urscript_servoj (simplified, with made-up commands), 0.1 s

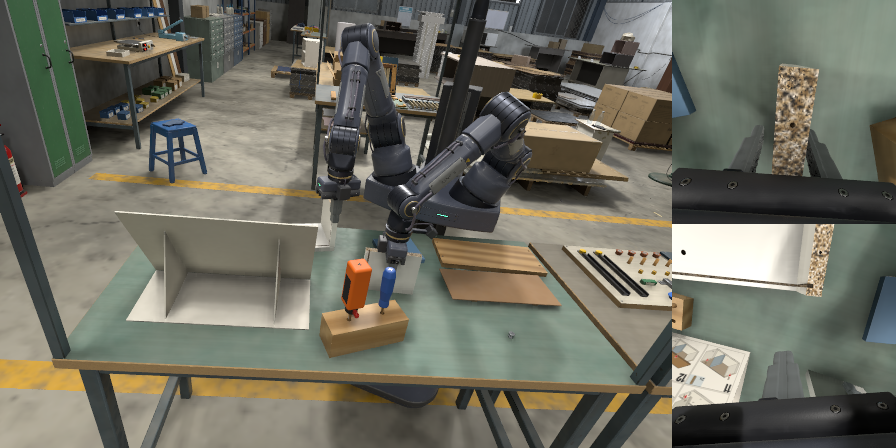R joints -6 34 -7 101 -22 48 -29, 473 -215 162, 0 0 -100, -71 71 0, 0. L joints -22 66 4 80 -31 47 -23, 504 -29 55, 0 0 -100, 95 32 0, 44. Torso joints 591. Base. Camera 1377 88 682, -83 -27 -49, -37 92 11
right: servoj([-0.1120, 0.5874, -0.1187, 1.7573, -0.3853, 0.8372, -0.5104])
right: rq_move(255)
left: servoj([-0.3806, 1.1513, 0.0740, 1.3912, -0.5434, 0.8228, -0.4097])
left: rq_move(152)
set_torso([0.591])
set_base([0.000, 0.000, 0.0000])

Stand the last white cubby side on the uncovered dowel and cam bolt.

right: servoj([-0.1120, 0.5883, -0.1187, 1.7552, -0.3852, 0.8387, -0.5106])
left: servoj([-0.3806, 1.1548, 0.0721, 1.3939, -0.5448, 0.8169, -0.4076])
left: rq_move(245)
set_base([0.000, 0.000, 0.0001])
